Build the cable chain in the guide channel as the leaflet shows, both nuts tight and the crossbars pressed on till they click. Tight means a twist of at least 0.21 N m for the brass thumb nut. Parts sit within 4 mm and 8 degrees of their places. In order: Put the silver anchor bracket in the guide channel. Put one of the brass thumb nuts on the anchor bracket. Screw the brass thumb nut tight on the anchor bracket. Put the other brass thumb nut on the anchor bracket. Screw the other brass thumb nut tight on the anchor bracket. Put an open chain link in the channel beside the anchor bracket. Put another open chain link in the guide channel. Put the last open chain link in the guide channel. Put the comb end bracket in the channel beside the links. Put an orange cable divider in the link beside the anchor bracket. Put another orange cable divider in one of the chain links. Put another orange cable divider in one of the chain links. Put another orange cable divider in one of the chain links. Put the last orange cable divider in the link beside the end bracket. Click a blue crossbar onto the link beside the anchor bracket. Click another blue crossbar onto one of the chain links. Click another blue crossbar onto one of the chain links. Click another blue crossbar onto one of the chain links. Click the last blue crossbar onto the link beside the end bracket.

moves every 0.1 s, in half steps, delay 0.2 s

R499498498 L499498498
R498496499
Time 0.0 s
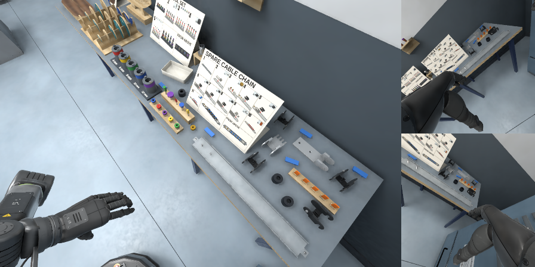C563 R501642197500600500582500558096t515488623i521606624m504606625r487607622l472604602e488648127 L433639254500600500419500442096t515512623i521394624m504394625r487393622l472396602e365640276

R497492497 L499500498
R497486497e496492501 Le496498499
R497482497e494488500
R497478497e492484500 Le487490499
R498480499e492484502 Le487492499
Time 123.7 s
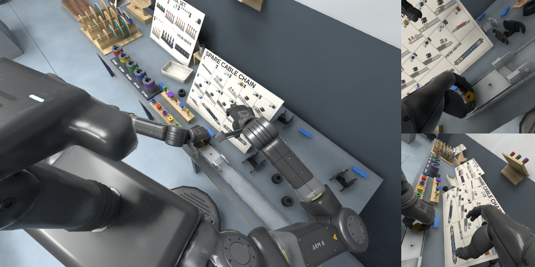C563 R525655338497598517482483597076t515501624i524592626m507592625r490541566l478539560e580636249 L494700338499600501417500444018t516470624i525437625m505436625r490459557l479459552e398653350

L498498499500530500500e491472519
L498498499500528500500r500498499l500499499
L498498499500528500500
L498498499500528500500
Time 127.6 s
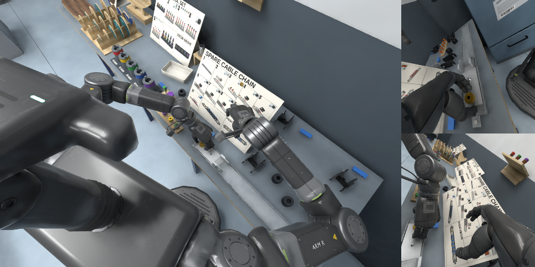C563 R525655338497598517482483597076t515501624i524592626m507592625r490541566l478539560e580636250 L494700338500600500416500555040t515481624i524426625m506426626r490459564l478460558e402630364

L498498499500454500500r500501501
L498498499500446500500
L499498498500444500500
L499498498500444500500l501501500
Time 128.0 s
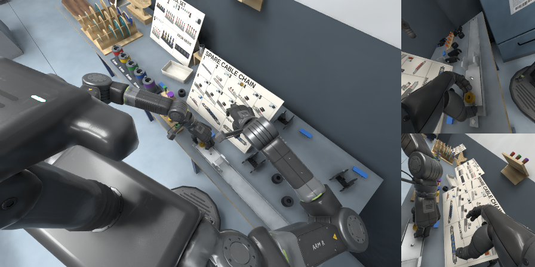C563 R525655338497598517482483597076t515501624i524592626m507592625r490541566l478539560e580636249 L494700338499600500406499533040t515481624i524426625m506426626r490460566l478460559e398632363

L499498498500444500500
L499498498502442499500
L500498500502442499500
L500498500502442499500
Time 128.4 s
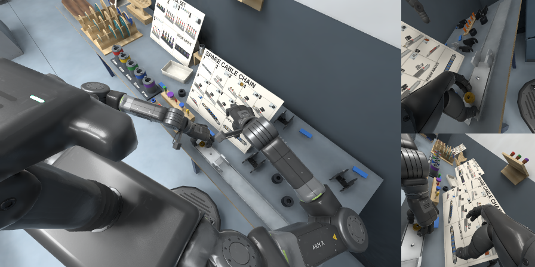C563 R525655338497599517482483597076t515501624i524592626m507592625r490541566l478539560e580636250 L493700338499600499400499493040t515481624i524426625m506426626r490460566l479461559e395641358

L499498498500444500500e516540475
L499498498500444500500
L499498498502444499500
L499500498502442501500
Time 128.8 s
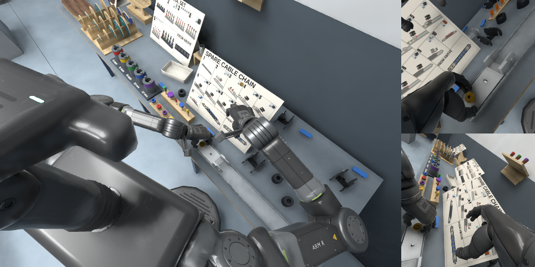C563 R525655338497598517482483597076t515501624i524592626m507592625r490541566l478539560e580635249 L493700339500600499411499453040t515481624i524426625m506426626r490460566l479461559e397650352

L499500498501448502500e539534475
L499498498500454500500
L498498499500468500500
L498500499501484502500
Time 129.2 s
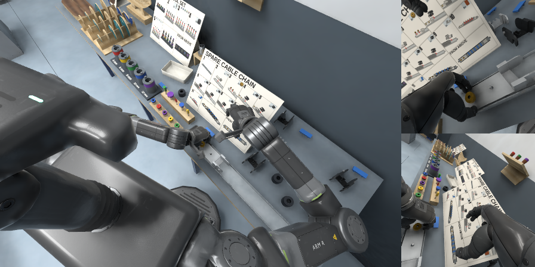C563 R525655338497598517482483597076t515501624i524592626m507592625r490541566l478539560e580635249 L494700339500600500436499423040t515481624i524426625m506426626r490460566l479461559e404658346

hold
hold
Lt500499500m500501500
L499498498t500494500i500505500m500506500
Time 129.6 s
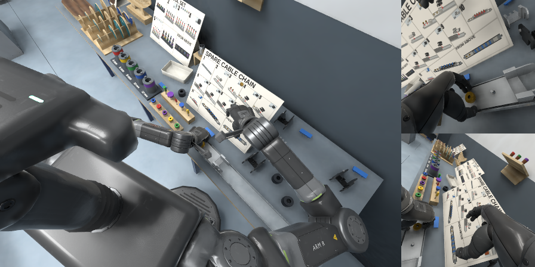C563 R525655338497598517482483597076t515501624i524592626m507592625r490541566l478539560e580635249 L493700339499600500445499416040t515481624i524426625m506426626r490460566l479461559e406659345

hold
Lt500495500i500505500m500506500
Lt500496500i500504500m500506500
Lt500496500i500504500m500506500
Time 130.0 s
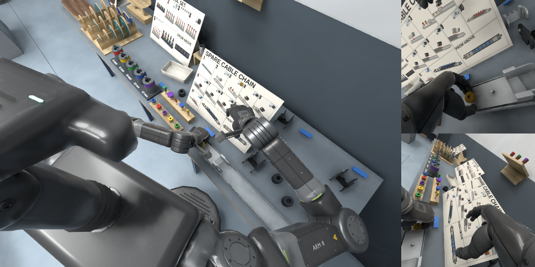C563 R525655338497598517482483597076t515501624i524592626m507592625r490541566l478539560e580635249 L494700338499600500445499416029t515475624i524431625m506432626r490460566l479461559e406659345

Lt500495500i500504500m500501499
Lt500495500i500505500
Lt499500500i500505500
L498498499500510500500t500493498i499503499m500505499
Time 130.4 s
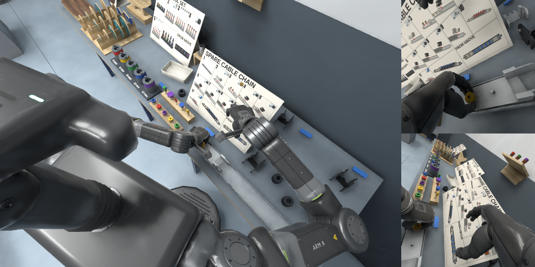C563 R525655338497598517482483597076t515501624i524592626m507592625r490541566l478539560e580635249 L494700338499600500445499416022t515472625i524435626m506434625r490460566l479461559e406659345

L498498499500524500500t501482494i498507497m500511497r500500498l500499498
L498498499499534498500t502478493i498509497m500512496r500500497l501500497
L498498501499538498500r500500497l501500497
L498498501500540500500t501478492i499510496r500500497l501500497e474468526
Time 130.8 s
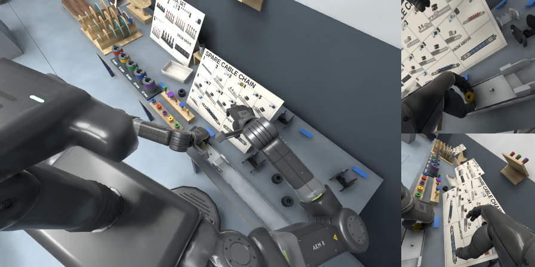C563 R525655338497598517482483597076t515501624i524592626m507592625r490541566l478539560e580635249 L494700338499600500434499425019t516470624i524436625m506436625r490460564l479461558e403657347

L498498499500540500500m499511495r500500497
L498498499500536500500t500476491i498511496m499512495r500500497l500500498
L499496498499532498500r500500497l500500498
L500496500499530498500t499475490i498513496m500513494l500500498
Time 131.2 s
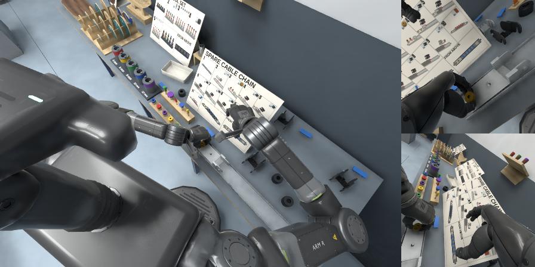C563 R525655338497598517482483597076t515501624i524592626m507592625r490541566l478539560e580636249 L493700338499600500415499447018t518469624i524436625m505436625r490460560l479461555e398651352

L500496500500528500500t499473489i498514496m500514494r500499498l500499498
L500498500500528500500
L500498500500528500500r500499499l500499499
L498498501500530500500r499499499l500499499
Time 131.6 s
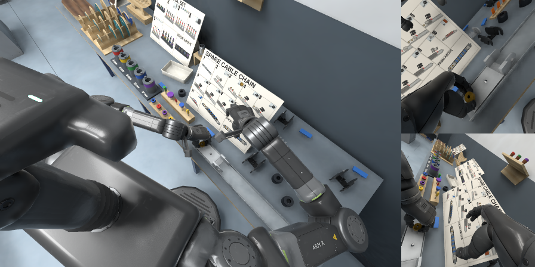C563 R525655338497598517482483597076t515501624i524592626m507592625r490541566l478539560e580635249 L493700338499600500407499463018t518469624i524436625m505437625r490460558l479460552e396648354

L500498500499530498500
L499498498498530499500
L499496498500528500500t496473489m501512495r500499499l500499499e503470518
L499498498500528500500
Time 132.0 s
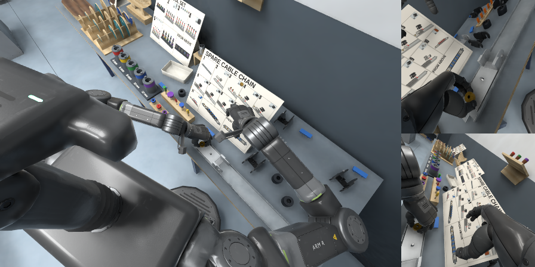C563 R525655338497598517482483597076t515501624i524592626m507592625r490541566l478539560e580635249 L493700339500600500401500486017t519469624i523436625m505437625r490459557l478459551e394642357

L499498498500530500500
L499498498500530500500t494473489r500499500
L499498496500530500500
L499498496500530500500
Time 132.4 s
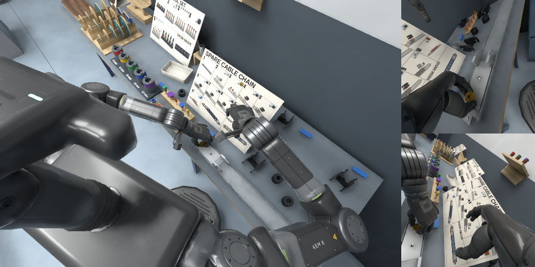C563 R525655338497599517482483597076t515501624i524592626m507592625r490541566l478539560e580635249 L494700339499600500400499506018t520469624i523436625m506437625r490458556l478458551e395636360

L499498496498530501500
L499498496498530501500t492473489
L499498496500530500500
L499498496500526500500
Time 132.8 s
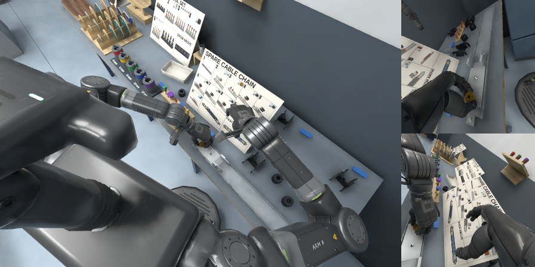C563 R525655338497599517482483597076t515501624i524592626m507592625r490541566l478539560e580635249 L494700339499600500403499524018t520469624i523436625m506437625r490457556l478458551e397632362

L499498496500520500500t490473488i499514495m500511495
L499498496500514500500
L499498496500512500500
L499498496500512500500t489472488
